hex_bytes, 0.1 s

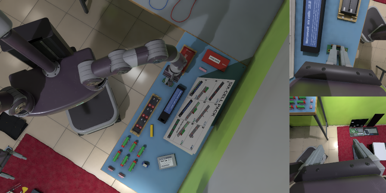R -621 1346 -140, 55 73 -40, -43 -15 -89, 94. L 152 1510 331, -17 94 -29, -86 0 51, 13. Base. Camera 1537, 1 99 16, 100 -1 0

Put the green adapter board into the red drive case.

8008008008008008000008197FB7B1800800800FFF800800800
